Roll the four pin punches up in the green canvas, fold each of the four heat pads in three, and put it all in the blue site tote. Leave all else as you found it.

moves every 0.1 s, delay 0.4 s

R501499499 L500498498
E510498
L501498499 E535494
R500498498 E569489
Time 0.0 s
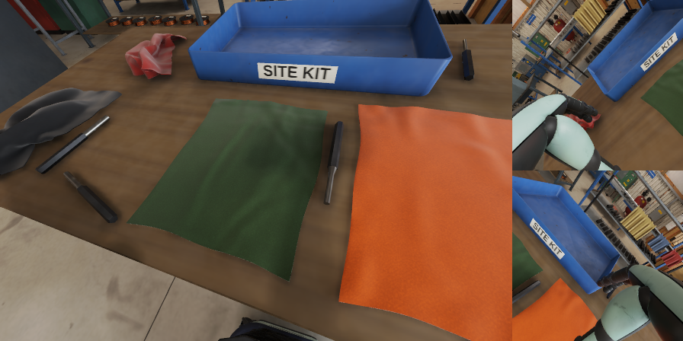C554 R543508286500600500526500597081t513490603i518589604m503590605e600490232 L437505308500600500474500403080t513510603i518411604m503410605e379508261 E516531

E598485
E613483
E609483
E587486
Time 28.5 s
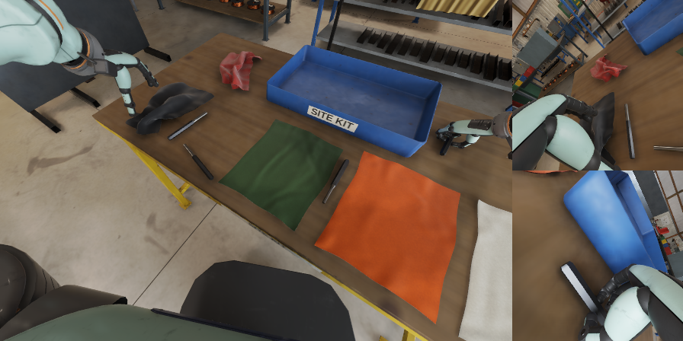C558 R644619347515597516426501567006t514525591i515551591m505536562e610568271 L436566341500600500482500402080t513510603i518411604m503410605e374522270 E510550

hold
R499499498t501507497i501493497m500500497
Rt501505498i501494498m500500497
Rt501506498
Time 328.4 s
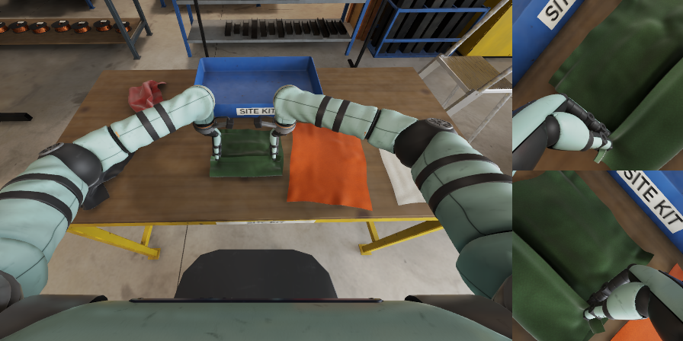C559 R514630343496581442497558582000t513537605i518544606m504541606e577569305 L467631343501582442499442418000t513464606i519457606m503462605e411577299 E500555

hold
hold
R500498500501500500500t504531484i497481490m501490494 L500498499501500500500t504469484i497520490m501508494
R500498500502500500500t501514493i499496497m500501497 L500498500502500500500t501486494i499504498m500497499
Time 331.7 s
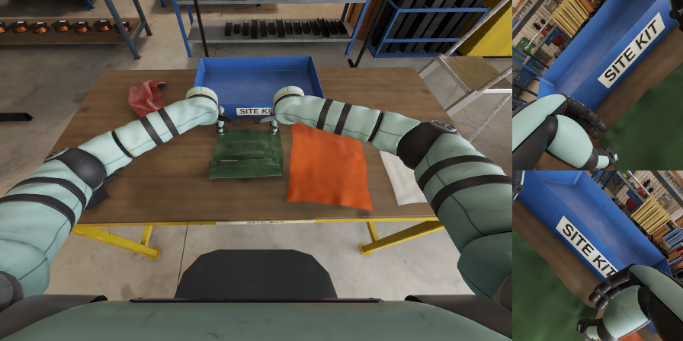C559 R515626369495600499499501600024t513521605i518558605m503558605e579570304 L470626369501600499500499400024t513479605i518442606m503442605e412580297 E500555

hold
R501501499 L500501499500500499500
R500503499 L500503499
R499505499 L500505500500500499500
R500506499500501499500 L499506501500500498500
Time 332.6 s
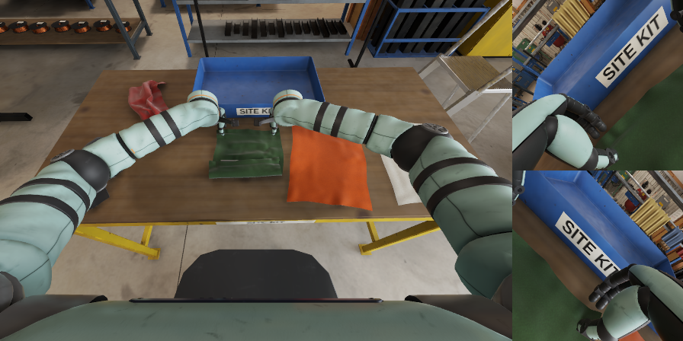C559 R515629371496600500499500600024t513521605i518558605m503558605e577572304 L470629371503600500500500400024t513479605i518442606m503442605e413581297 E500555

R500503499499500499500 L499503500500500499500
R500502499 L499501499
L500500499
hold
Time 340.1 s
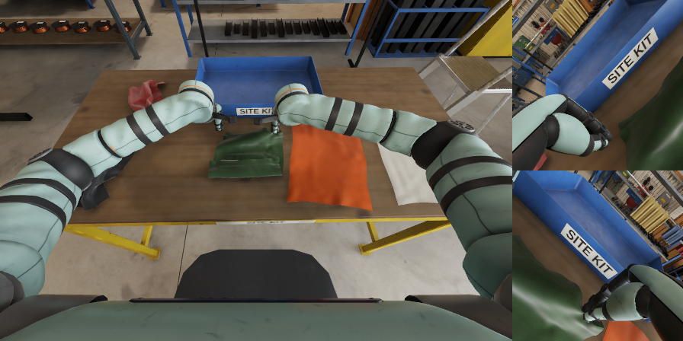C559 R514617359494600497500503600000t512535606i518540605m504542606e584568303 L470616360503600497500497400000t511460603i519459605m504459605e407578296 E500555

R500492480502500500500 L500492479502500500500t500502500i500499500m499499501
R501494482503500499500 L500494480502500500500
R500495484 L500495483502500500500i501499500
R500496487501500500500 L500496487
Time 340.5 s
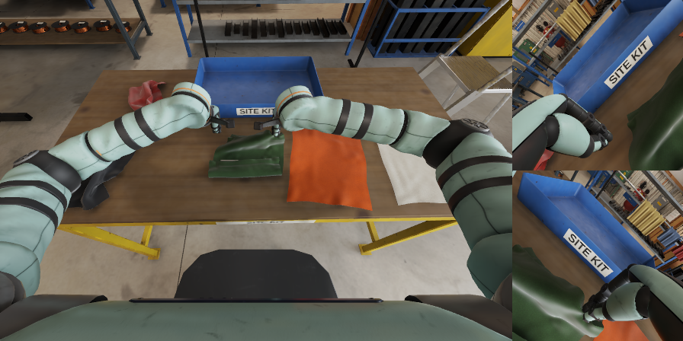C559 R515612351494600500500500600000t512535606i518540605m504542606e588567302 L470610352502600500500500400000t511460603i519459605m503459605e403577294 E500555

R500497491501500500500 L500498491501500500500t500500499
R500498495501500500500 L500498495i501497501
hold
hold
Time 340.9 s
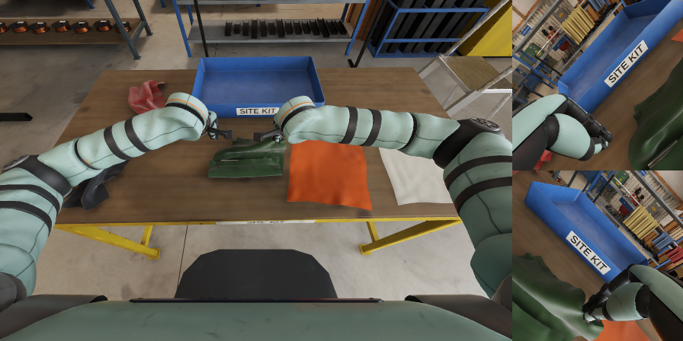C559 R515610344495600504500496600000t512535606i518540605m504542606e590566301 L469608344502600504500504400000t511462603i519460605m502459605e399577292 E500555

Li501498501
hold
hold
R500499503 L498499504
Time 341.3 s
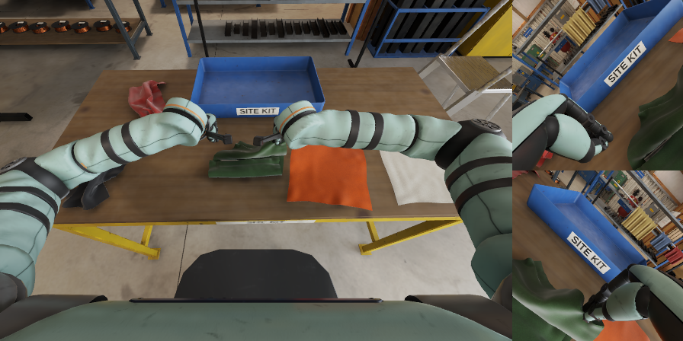C559 R514609342494600506500494600000t512535606i518540605m504542606e591566301 L469607342502600505500505400000t511462602i519460605m502458606e399578291 E500555

R500500507 L497499510499500500500t499507502i501494502m500494501
R500502512 L495500515497500500500t499518502i500484502m499486501
R500503515 L495501519497500499500t499524501i501477502m499480500
R500503515500500500500 L496501520498500499500i499482500m500486500
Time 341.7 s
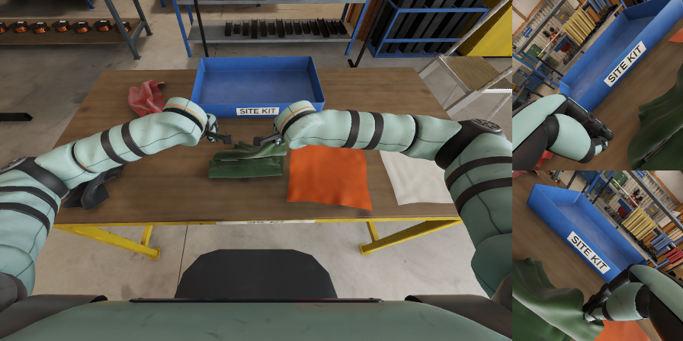C559 R514609342495600505500495600000t512535606i518540605m504542606e591566301 L469607342502600505500505400000t511462602i520459605m502458606e399578291 E500555

R500503515 L497501519t501511500i499492498m501490499
R500505515 L498503518500500500500t501504500i498493498
R500506515 L499506517i499497498
R501507515501500500500 L500509517t501499501i499498499m501499500
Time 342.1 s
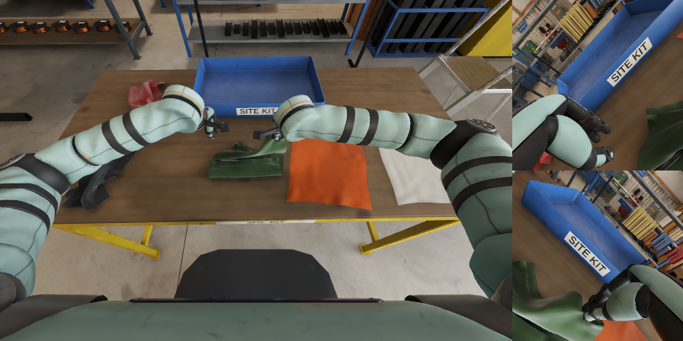C559 R514611348495600505500495600000t512535606i518540605m504542606e589566302 L467608350503600501500501400022t510479604i521444608m501443606e399576292 E500555

R501509515 L502511517
R500511514502500500500 L502512516t501499501
R500511513 L503513514
R500512513502500500500 L503512513t501499500i499500499
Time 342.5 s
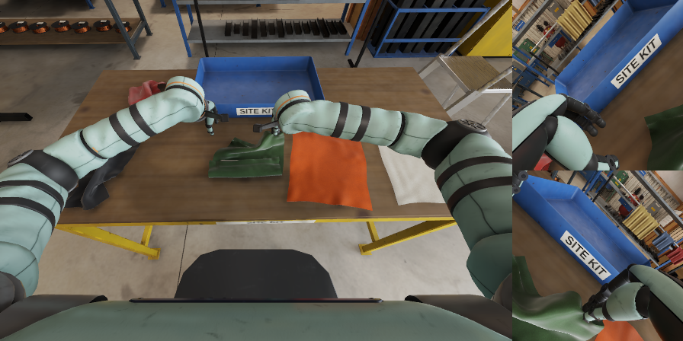C559 R514614355495600505500495600000t512535606i518540605m504542606e587567302 L466611358503600500500500400036t511486603i519436606m502437606e402576294 E500555

R500513512 L504511512i499500500
R500513509 L504510510
R500512507501500501500 L504508507t501500500
R500509505502500501500e495502501 L503506505
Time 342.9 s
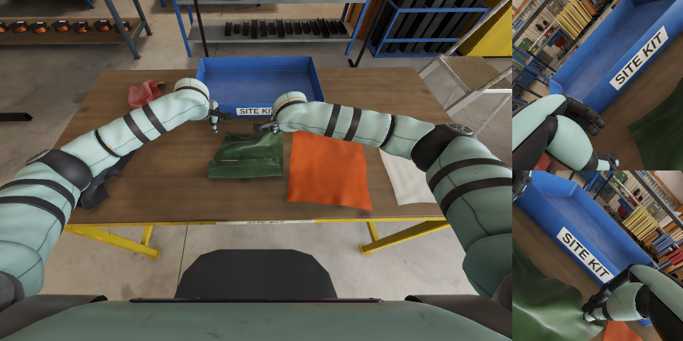C559 R515619362495600506500494600000t512535606i518540605m504542606e584570302 L467617365503600500500500400035t512485604i519437606m503437606e406578296 E500555

R500505503e496500501 L502503503
R500501501 L501500501
L500499499
hold
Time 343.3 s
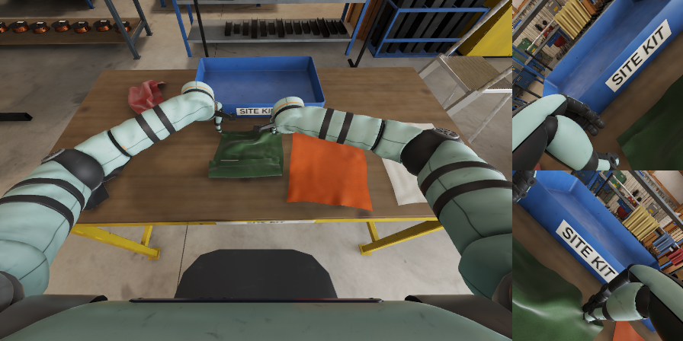C559 R514626366494600508500492600000t512535606i518540605m504542606e581573302 L469622370503600500500500400034t512484604i518437606m503437606e411580297 E500555

hold
L502501498
L503503497501501500500
L504505496502501500500
L505507495503501500500
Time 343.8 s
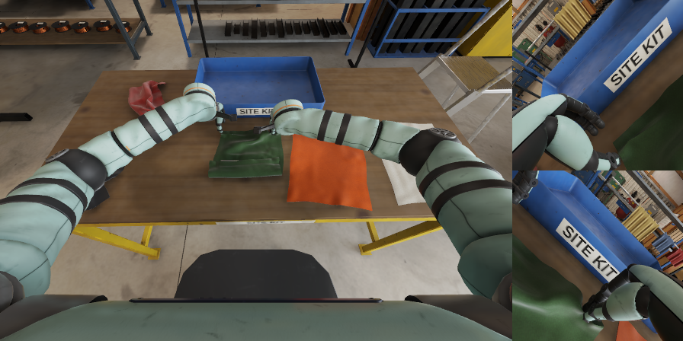C559 R514627368494599509500491600000t512535606i518540605m504542606e581573303 L469623371503600500500500400034t513484604i518437606m503437606e412580297 E500555

L505508495
L503509496501501499500e501503499
L502509498e501502500
R500499499 L501508499501500500500
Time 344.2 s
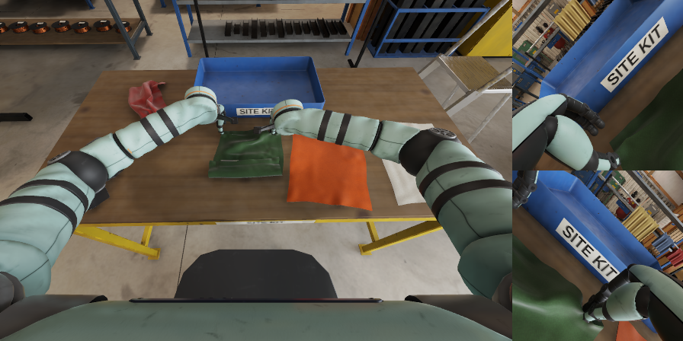C559 R514627368494599509500491600000t512535606i518540605m504542606e581573302 L470625370503600502499502400034t513484604i518437606m503437606e412581297 E500555

L501507499
L501506499
L500504499
L500503498
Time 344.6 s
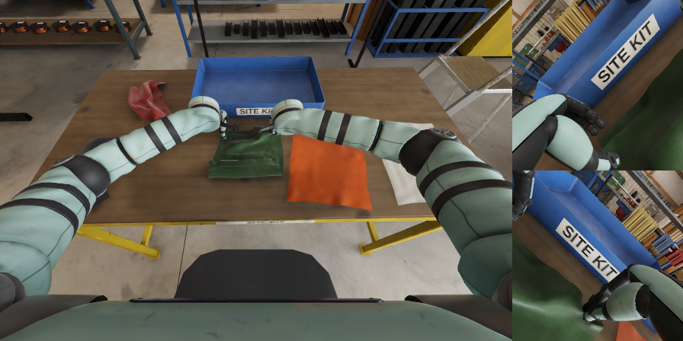C559 R514627367494599509500491600000t512535606i518540605m504542606e581573303 L472630369504600504498504400034t513484604i518437606m503437606e412583296 E500555

hold
L500499499
hold
hold
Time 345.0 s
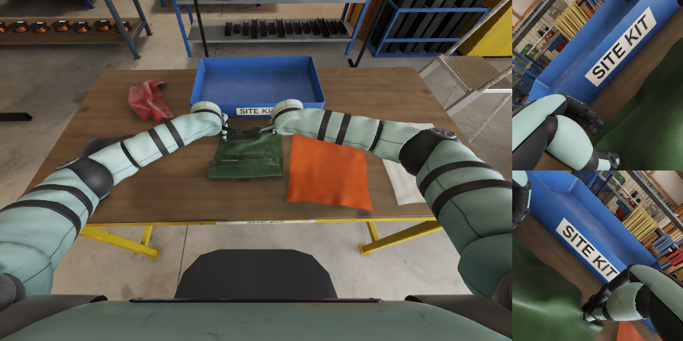C559 R514627367494599509500491600000t512535606i518540605m504542606e581573302 L472633369504600504498504400034t513484604i518437606m503437606e413585295 E500555

hold
L500500499
L500501499
L500502499
L500503499
hold
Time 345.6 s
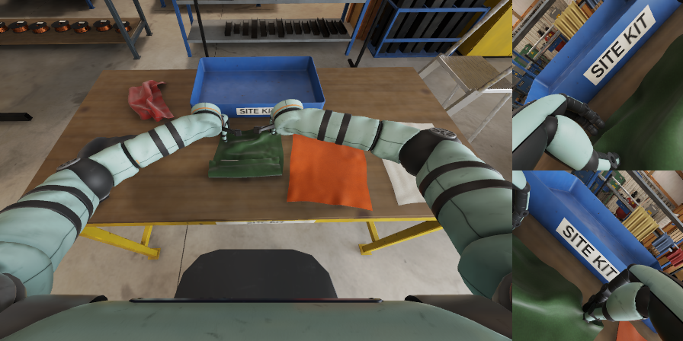C559 R514627367494599509500491600000t512535606i518540605m504542606e581573302 L472634369504600504498504400034t513484604i518437606m503437606e413585295 E500555

L500502499
Lm500501500
hold
Lm500501499
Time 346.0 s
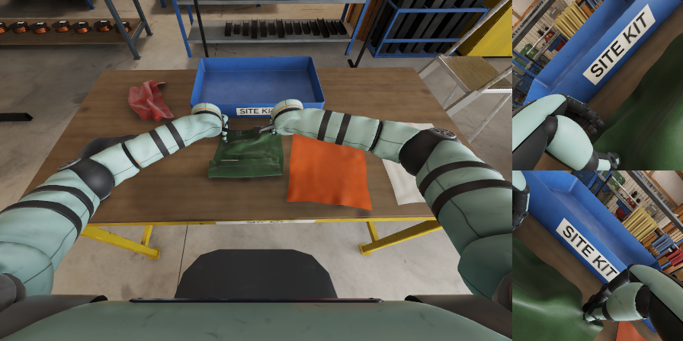C559 R514627368494599509500491600000t512535606i518540605m504542606e581573303 L472634370504600504498504400034t513484604i518437606m503437606e413585295 E500555

Lt500500501
hold
hold
L500502499
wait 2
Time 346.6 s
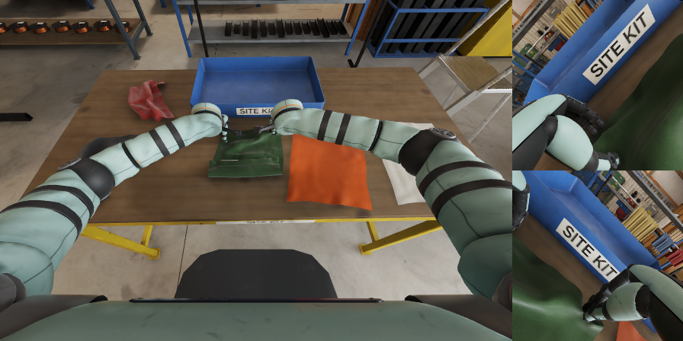C559 R514627368494599509500491600000t512535606i518540605m504542606e581573303 L472634369504600504498504400033t513484605i518437606m503438605e413585295 E500555

Lt500496500i500504500m500502501
L500502499t500494500i500506500m500504501
hold
Lt500494500i500506500m500506500
Lt500493500i500506500m500506500
Li500506500m500506500
Lt500493499i500506499m500506499
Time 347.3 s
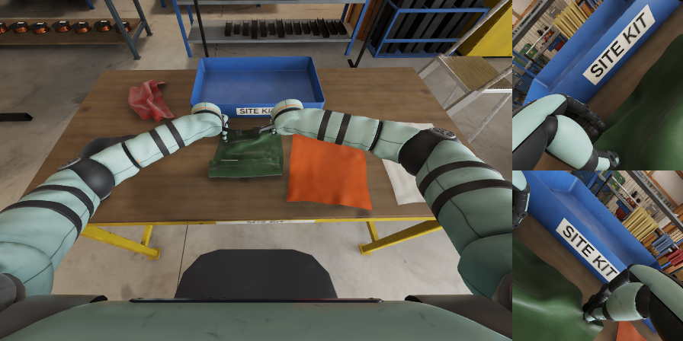C559 R514627368494599509500491600000t512535606i518540605m504542606e581573303 L472634369504600504498504400029t512482605i518441606m503440606e413585296 E500555

Lt500492499i500506499m500506499
L500501499i500506500m500506500
L500501499m500505500
Lt500494500i500505500m500505500
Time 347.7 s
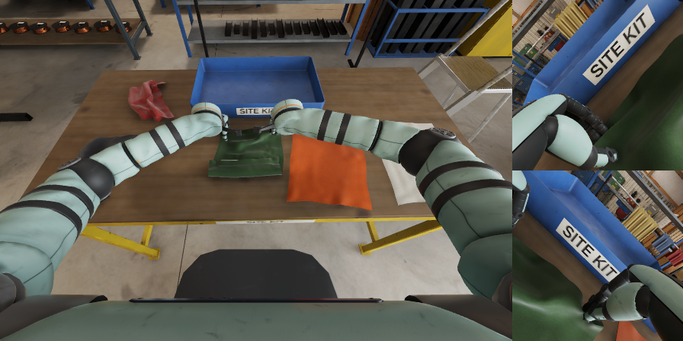C559 R514627368494599509500491600000t512535606i518540605m504542606e580573303 L472634370504600504498504400018t512478605i518447606m503447606e413585296 E500555

L500502499t501499500i500506500m500506500
Li500506499m500505500
Li500506498m500506499
Lt500496499i500503499m500503499
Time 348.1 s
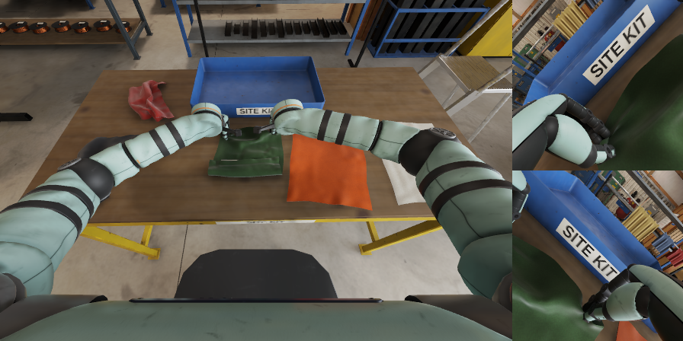C559 R514627368494599509500491600000t512535606i518540605m504542606e580573303 L472634369504600504498504400008t512474605i518453606m503453605e413585295 E500555

Lt501485495i499507497m501504497
Lt503474490i498513494m501506496
Lt504467484i498518490m501509494
hold
hold
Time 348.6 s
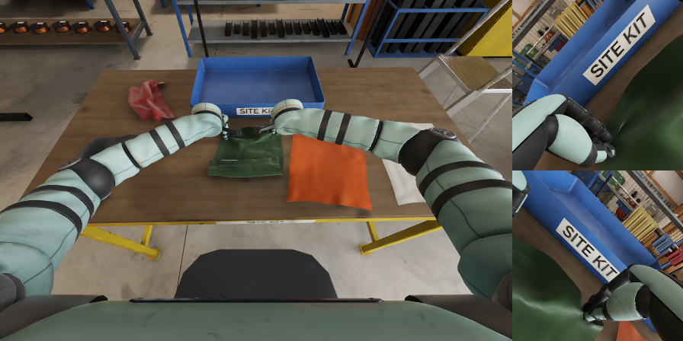C559 R514627368494599509500491600000t512535606i518540605m504542606e581573303 L472634369504600504498504400002t512474605i518459605m503458605e414585295 E500555

L500502499
Li498518490
hold
hold
L500502498
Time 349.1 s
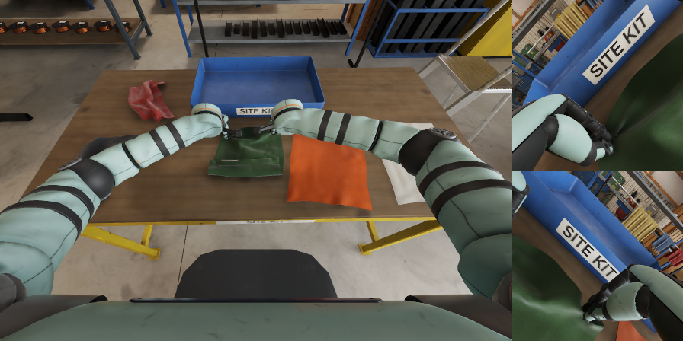C559 R514627368494599509500491600000t512535606i518540605m504542606e581573303 L472634369504600504498504400000t512470604i518460605m504460604e414585295 E500555

L500502498
hold
hold
L500503498
hold
L500502498
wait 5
L500500498
L499498498
L498495498
L498492497
L499490497
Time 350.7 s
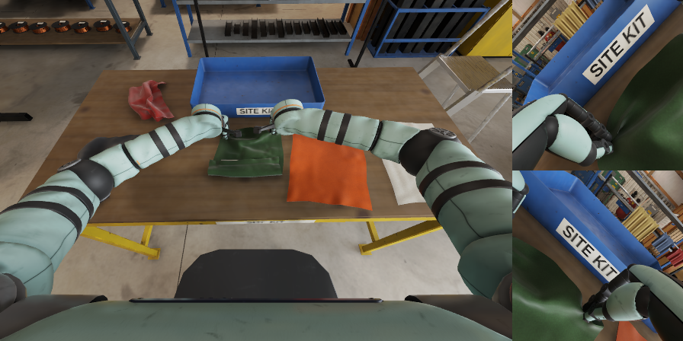C559 R514627368494599509500491600000t512535606i518540605m504542606e581573303 L472634369504600504498504400000t512469604i518460605m504460604e413585295 E500555

L499490497
L499491497500500501500
L499492498
L499494498
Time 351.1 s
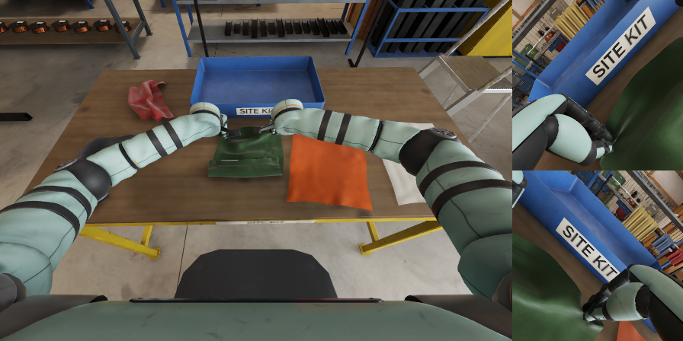C559 R514627367494599509500491600000t512535606i518540605m504542606e581573302 L472632368504600504498504400000t512469604i518460605m504460604e412585294 E500555

L500495498
hold
hold
hold
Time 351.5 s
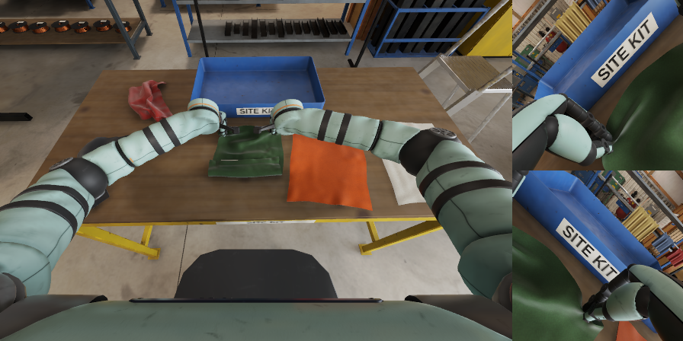C559 R514627367494599509500491600000t512535606i518540605m504542606e581573302 L471629368503600504498504400000t512469604i518460605m504460604e411584295 E500555

hold
hold
hold
hold
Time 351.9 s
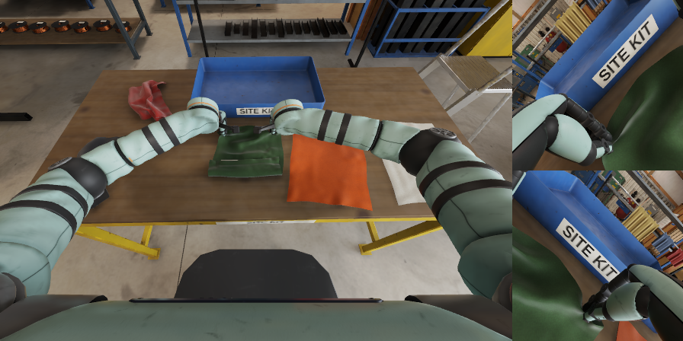C559 R514627367494599509500491600000t512535606i518540605m504542606e581573302 L471628367503600504498504400000t512469604i518460605m504460604e411584295 E500555

R500494497498500500500 L500494497499500500500
R500488495497500499500 L499489494498499500500
R501484493496500499500 L499484490498499500500
R501482491495500500500 L499481488498499500500
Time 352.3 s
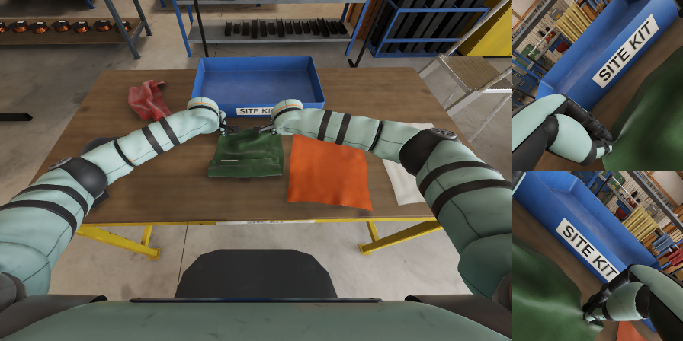C559 R514627367494599509500491600000t512535606i518540605m504542606e581573302 L471628367503600504498504400000t512469604i518460605m504460604e411584295 E500555

R500481488496500500500 L499482487498499500500
R500482487497500500500 L499483486
R500484486 L499484486
R500485485500500500500 L500486485
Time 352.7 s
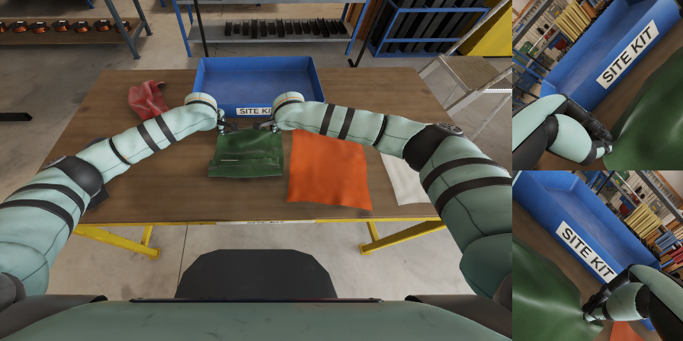C559 R514622365495600503500497600000t512535606i518540605m504542607e581570303 L471623364503600502500502400000t512469604i518460605m504460604e409582295 E500555

R501486483501500500500 L500488483501499500500
R500487481502500500500 L500489482
R500489480502500500500 L499490482502500500500
R500492479502500500500 L499491482503500500500
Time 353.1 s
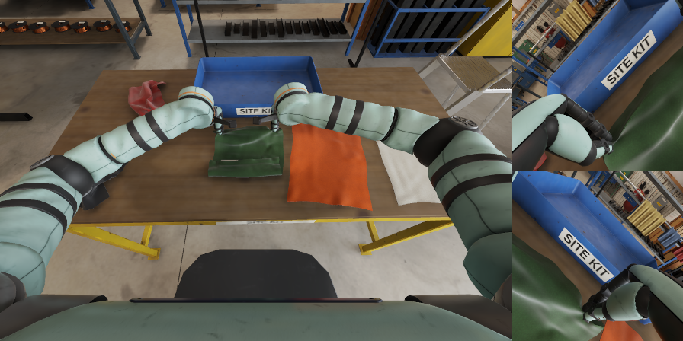C559 R514615359495600500500500600000t512535606i518540605m504542607e584567304 L470616359503600501500501400000t512469604i518460605m504460604e406581294 E500555

R500494478502500500500 L500494481502500500500e493499496
R501495479503500499500e505497499 L500495480502500500500
R500496479503500499500 L500496480503500500500
R500497478502500500500 L500497479503500500500
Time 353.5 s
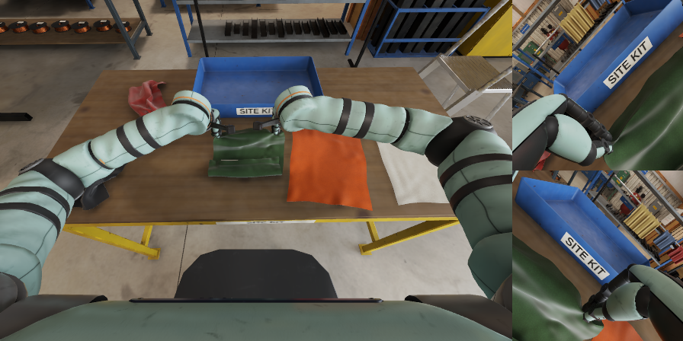C559 R514610352495600504500496600000t512535606i518540605m504542607e588565303 L470612351504600504501504400000t512469604i518460605m504460604e403581292 E500555

R500498478502500500500 L499499479502500501500
R500500478502501500500 L499500479502500501500
R500503478502501500500 L500502480502500500500
R500504478503500500500 L500503480502500500500
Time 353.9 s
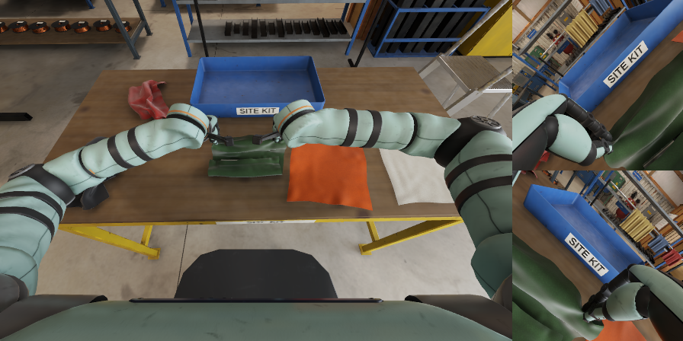C559 R514609342495600508500492600000t512535606i518540605m504542607e590565302 L470611343504600508501508400000t512469604i518460605m504460604e399581290 E500555

R501504479503500500500 L500504480502500500500
R501506479502500500500 L500505481503500500500
R500508480502500500500 L500507482503500500500
R500509482502500500500 L499508483502500501500
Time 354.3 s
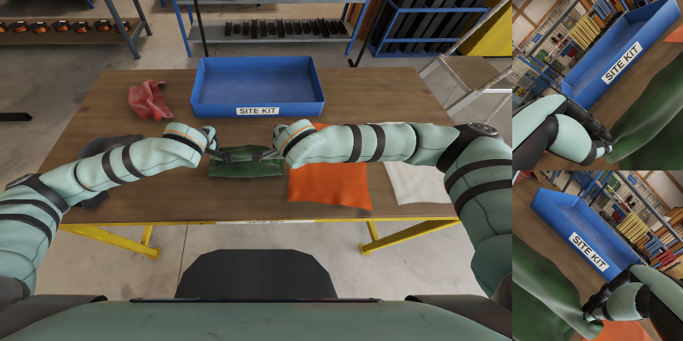C559 R514610333495599512501488599000t512535606i518540605m504542607e591567300 L469612334504599512501512401000t512469604i518460605m504460604e397584286 E500555

R500509484502500500500 L499508485502500500500
R500508487502500499500e498508497 L500508487502500500500e497504493
R500506490e498505498 L500506490
R500505492501500500500e500505497 L500504494
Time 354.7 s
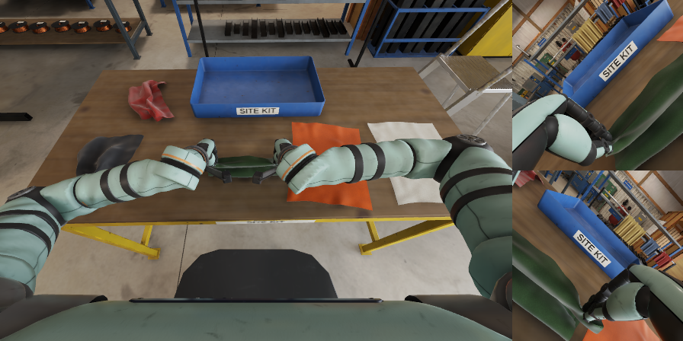C559 R514613325495599516501484599000t512535606i518540605m504542607e591573298 L469615326504599516501516401000t512469604i518460605m504460604e396588281 E500555

L500501496
L500499498
hold
hold
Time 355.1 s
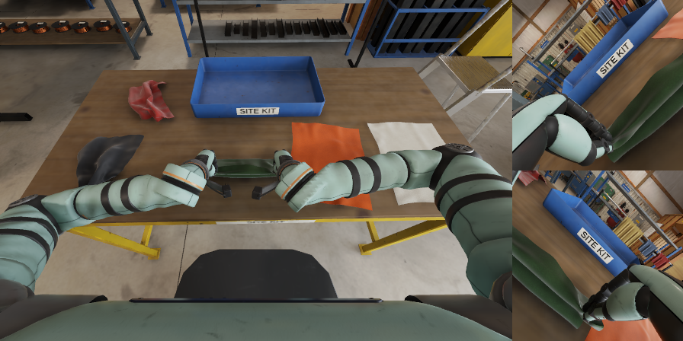C559 R514617320495598519501481598000t512535606i518540605m504542607e591577297 L469618322504598518501518402000t512469604i518460605m504460604e395591278 E500555

R501498498 L500498498
R501497497499500500500 L500498497
R500497495 L500497496
R500496494499500500500 L500497495
R501496495499500500500 L500497495499500500500
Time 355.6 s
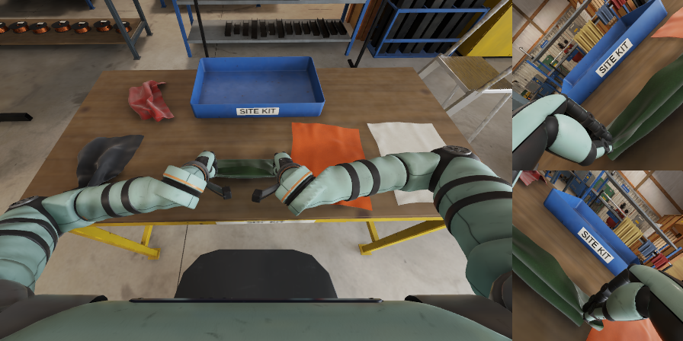C559 R514618319495598519501481598000t512535606i518540605m504542607e590578296 L469619321503598518501518402000t512469604i518460605m504460604e395591277 E500555

R501496495498500500500 L500496495
R501496494 L500496495
R500496494499500500500 L500497495
R500497495 L500497496499500500500
